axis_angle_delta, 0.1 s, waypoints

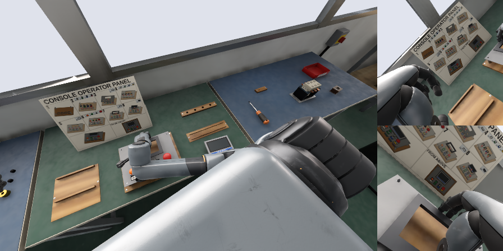R 463 -5 65, 2 -7 -100, 98 -17 3, 96, tips 16 -16 121, 29 100 125, 6 101 124, -17 100 121. L 419 393 291, 0 0 -100, -91 42 0, 19, tips 18 -21 108, 26 -70 109, 6 -44 75, -13 -40 67. Base. Head -33 57. Camera 108 -38 715, 46 -29 -84, -54 -84 0

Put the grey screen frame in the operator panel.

right position: 0.0 0.2 -0.2; rotation: -0.69 0.53 0.49 0.6; thumb: 0.0 -0.4 -0.2; index: 0.0 0.3 -0.1; middle: 0.0 0.4 0.0; ring: 0.0 0.4 0.0
left position: 0.0 0.1 -0.1; rotation: 0.31 0.32 -0.90 0.3; gripper: 2.0; thumb: 0.1 0.0 0.0; index: 0.0 0.0 0.1; middle: 0.0 0.0 0.0; ring: 0.0 0.0 0.0
base: 0.0 0.0 0.0
head: 0.1 0.0
